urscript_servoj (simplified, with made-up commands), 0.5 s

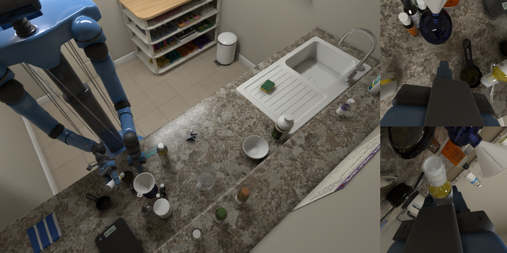R joints -29 -5 102 -65 -39 -74, 582 -86 109, 98 -11 -17, 20 74 64, 41. L joints -15 11 101 5 -78 -10, 594 58 61, 51 -23 -83, -42 -91 -1, 0. Torso joints 761. Base. Camera 1103 79 1215, -43 28 -86, 61 79 -4
right: servoj([-0.4991, -0.0933, 1.7834, -1.1336, -0.6766, -1.2849])
right: rq_move(143)
left: servoj([-0.2597, 0.1909, 1.7610, 0.0942, -1.3641, -0.1668])
left: rq_move(255)
set_torso([0.761])
set_base([0.000, 0.000, 0.0000])

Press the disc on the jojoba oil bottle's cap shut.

right: servoj([-0.4511, -0.1421, 1.7345, -1.2204, -0.5945, -0.5873])
right: rq_move(147)
left: rq_move(253)
